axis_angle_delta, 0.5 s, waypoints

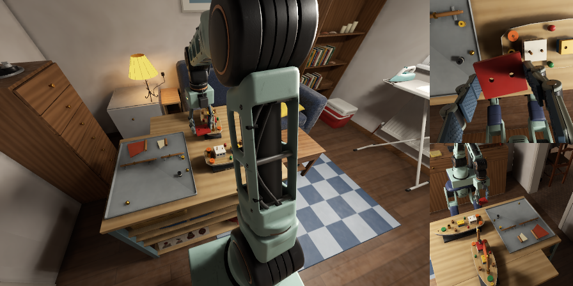R 517 27 1113, 1 0 -100, 14 -99 0, 65. Base. Head -16 45. Camera -2 113 1533, 68 -19 -71, -27 -96 0

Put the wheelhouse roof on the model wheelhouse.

position: -0.5 -8.2 -8.7; rotation: -0.05 0.04 -1.00 8.1; gripper: 5.5
base: 0.0 0.0 0.0
